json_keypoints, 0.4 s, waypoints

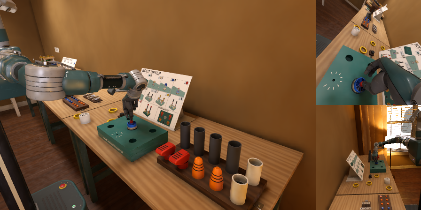R 425 -388 116, 1 0 -100, 26 97 0, 18, tips 16 30 124, 24 63 125, 6 64 125, -10 41 66, -22 40 59. Base. Camera -3 -1101 498, 60 70 -37, 75 -66 -5
{"arm": {"points": [424.5, -388.1, 236.0, 420.4, -407.0, 116.1, 430.2, -369.9, 116.0], "thumb": [16.0, 30.2, 123.9], "index": [24.0, 63.3, 125.5], "middle": [6.0, 63.9, 124.9], "ring": [-9.8, 40.6, 65.8], "little": [-21.9, 39.9, 58.7]}, "base": [0.0, 0.0, 0.000]}

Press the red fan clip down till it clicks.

{"arm": {"points": [422.5, -387.5, 215.6, 417.9, -406.5, 95.6, 427.9, -368.8, 95.6], "thumb": [15.3, 29.6, 124.3], "index": [23.9, 63.4, 125.5], "middle": [5.8, 64.2, 124.9], "ring": [-9.8, 39.8, 65.7], "little": [-20.9, 38.9, 59.7]}, "base": [-0.1, 0.0, -0.001]}
